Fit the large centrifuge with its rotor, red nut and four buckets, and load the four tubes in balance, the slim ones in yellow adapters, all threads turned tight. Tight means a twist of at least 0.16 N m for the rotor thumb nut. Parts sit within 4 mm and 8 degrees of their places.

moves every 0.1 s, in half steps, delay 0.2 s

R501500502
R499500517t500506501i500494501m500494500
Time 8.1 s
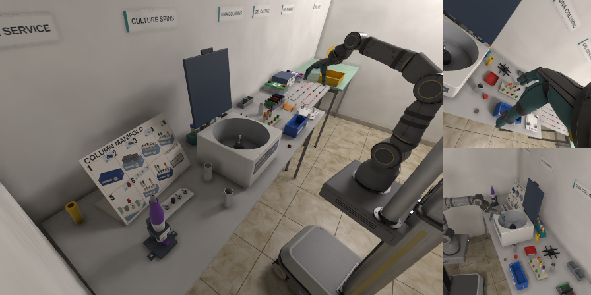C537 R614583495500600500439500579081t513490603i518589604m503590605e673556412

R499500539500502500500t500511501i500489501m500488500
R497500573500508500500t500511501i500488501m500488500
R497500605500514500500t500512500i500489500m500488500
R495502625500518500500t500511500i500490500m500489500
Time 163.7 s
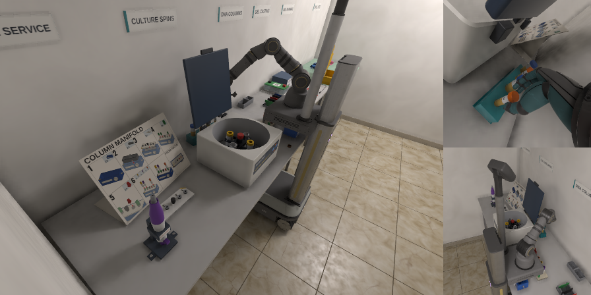C537 R501661543500600500438500422033t513517605i517562605m504562605e575565575

Ri500498501m500496501
Rt500503500i500497500m500496500
Rt500504500i500496500m500495500
Ri500496500m500495500
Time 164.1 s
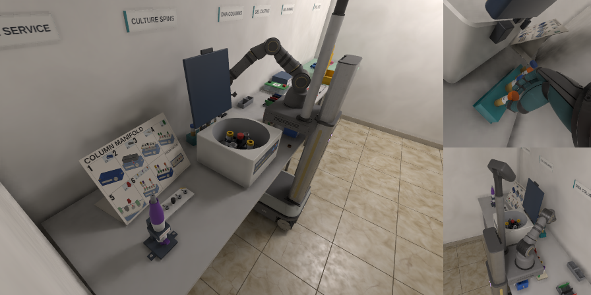C537 R501661543500600500438500422024t513522604i517558605m504558605e575565575

Rt500503500i500496500m500495500
Rt500500499i501500500m500499500
Rt500506498i500498499m500499499
Rt501512496i500495498m500498498
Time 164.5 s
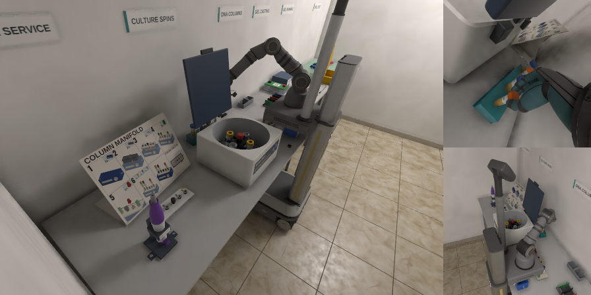C537 R501660543500600500438500422018t513524605i517554605m504554606e575565575

R500494502t501514496i499493498m500496498
R500476502
R500452502t501511497i500493498m500495498
R502418502t500507499i500495499m500496499
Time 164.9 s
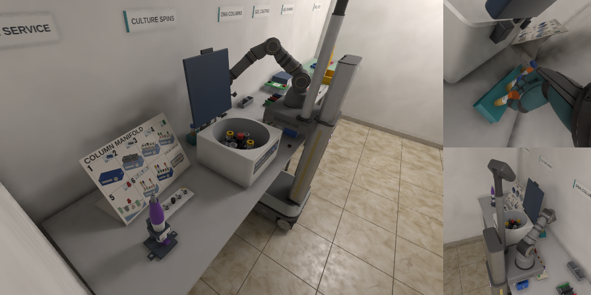C537 R501660543500600500438500422016t513526604i518554605m503554605e575565575

R506394504
R521386513
R541396526
R568410540500498500500
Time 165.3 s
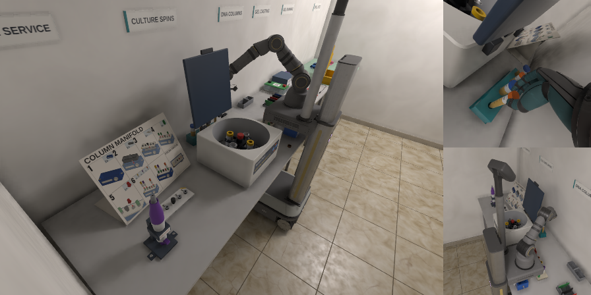C537 R501649543500600500438500422016t513525604i518554605m503554605e580559573

R589420547t501510497i500494498
R598430541500496500500t501512496
R600438529i500493498m500496498
R596442503498496498500t501513496i499492498m501494498
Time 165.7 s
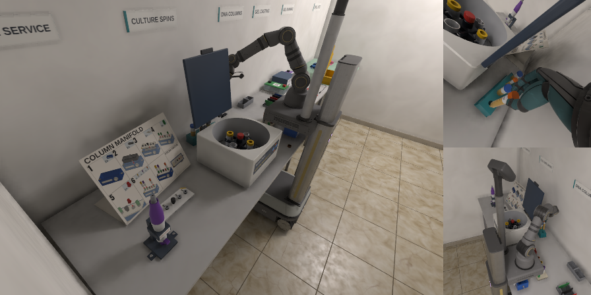C537 R508634548500600500438500421016t513525604i518554605m503554605e594549573

R591442481498494498500
R578444454
R560448433500494498500
R535452410500494498500
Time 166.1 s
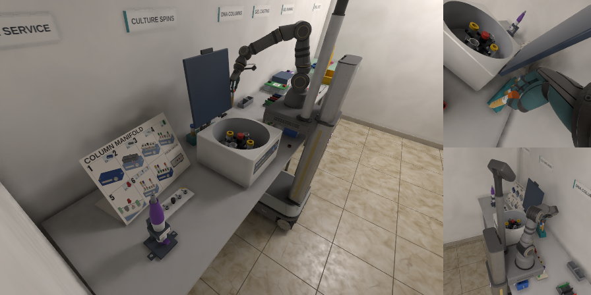C537 R527621551499600500440499420015t513526604i518553605m504554605e612542568

R514458397
R496466390500496500500
R484474391500496500500t500508498i500495498m500495498
R476482391
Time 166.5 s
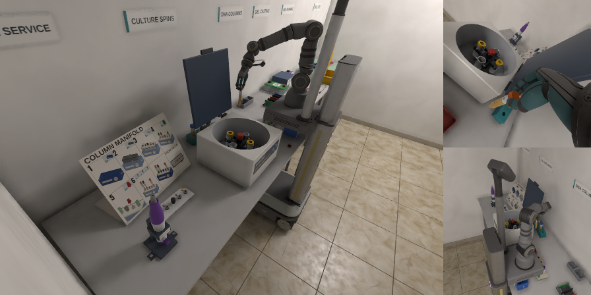C537 R535613537500600500443500418015t513526604i518553605m504554605e622540563

R470490392
R468498390498498500500t500510497
R466504392t500511497i500494499
R464512390498496500500t500513496i499493498m500494498
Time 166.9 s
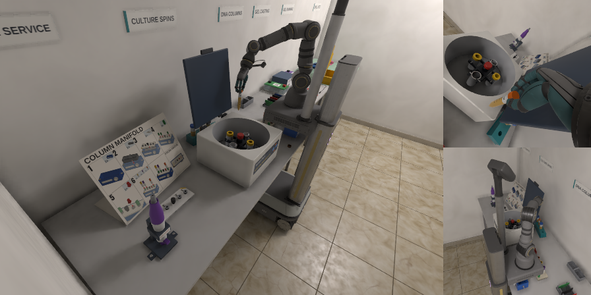C537 R532609517500600501444501417016t513525604i518553605m504554605e616541563

R462522390
R464534394t501513496e420536460
R467544408500498502500i500493498
R478550437
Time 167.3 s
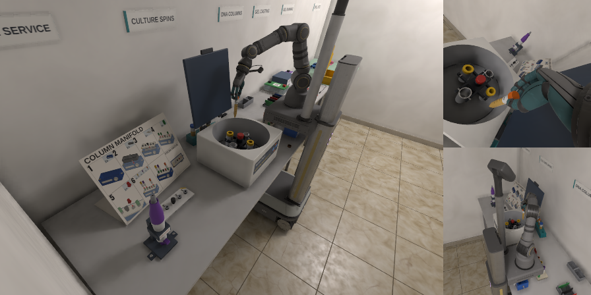C537 R526611497501600500446501416015t512526604i518553605m503554605e602545561

R488550467
R495534490
Rt501509498i499496499m500495499
hold
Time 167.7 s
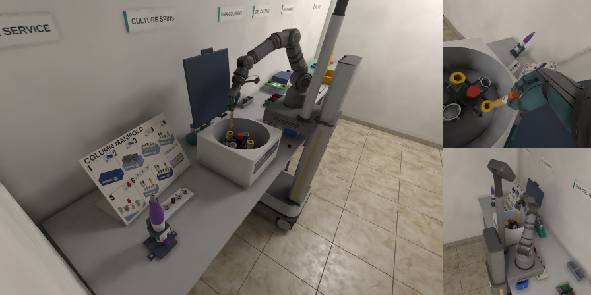C537 R521618484501600501447501415015t512526604i518553605m503554605e592550555

R500500504498500500500m500495498
hold
hold
R500506502
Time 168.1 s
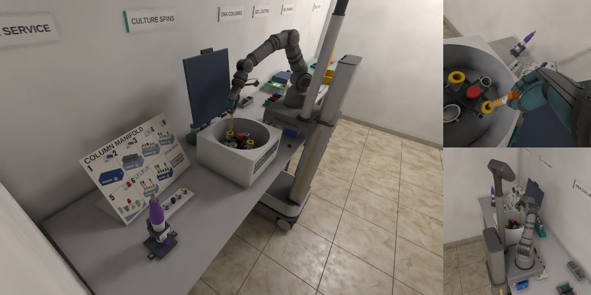C537 R521621483500600500447500416016t513525604i518553605m503554606e591551554

R502514502500500502500
R502520502
R502522502
R500524504500500502500
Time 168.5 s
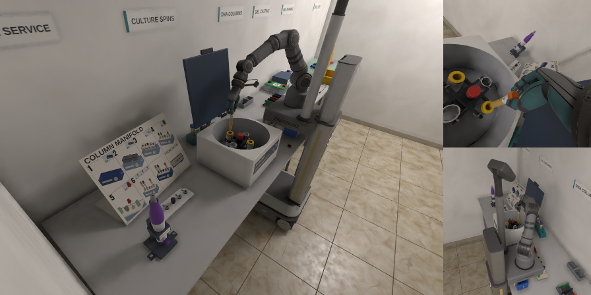C537 R521623483500600500447500416016t513525605i517553605m503553605e590551555

R500530504
R500538504
R500546502
R500552502
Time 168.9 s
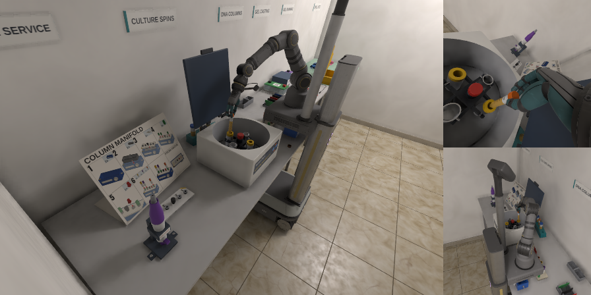C537 R521626483499600500447499416016t513525605i517553605m503553605e589552554

R500554502
R500554502
R500552502
R502548502
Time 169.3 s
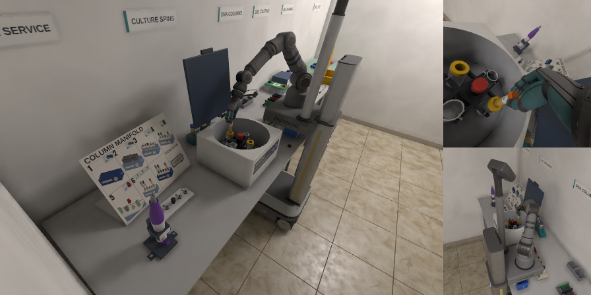C537 R521636483499600500447499415016t513525605i517553605m503553605e586554554

R502540502
R500530502
R500522502
hold
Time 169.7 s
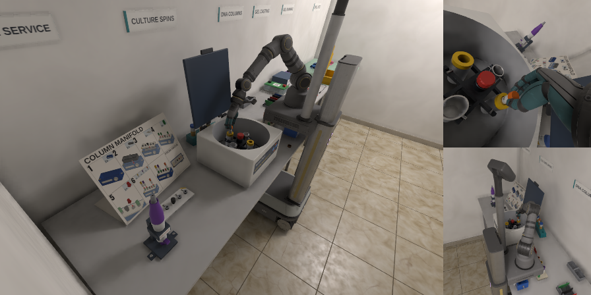C537 R521644483499600500447499416016t513525605i517553605m503553605e583557553

hold
R500500504t499509497
hold
hold
